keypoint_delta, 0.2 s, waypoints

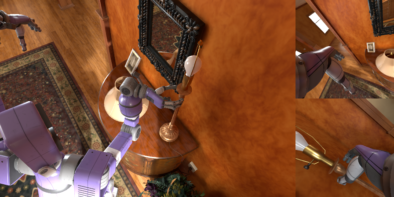R 153 740 453, 96 0 28, 28 0 -96, 58, tips 15 10 125, 23 83 125, 6 83 125, -10 40 66. L -474 611 638, 0 100 0, -20 0 -98, 96, tips 15 12 123, 21 -106 124, 4 -106 125, -13 -107 122. Camera 1246, 3 87 50, 100 -3 0

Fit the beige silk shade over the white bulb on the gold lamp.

R515499504500499496498499505t499503500i500497500m500497500r500500500 L500499500500501500500501500
